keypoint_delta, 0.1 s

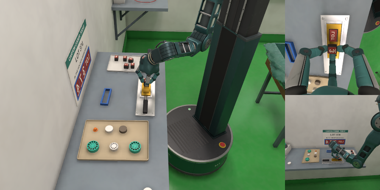R 21 793 908, -10 99 9, 84 13 -52, 17, tips 0 -22 152, 18 10 151, -6 4 151. Base. Camera 857, 0 70 72, 100 0 0

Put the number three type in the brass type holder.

R500510500513503493488499509t500510495i490490494m504498498 B500500500
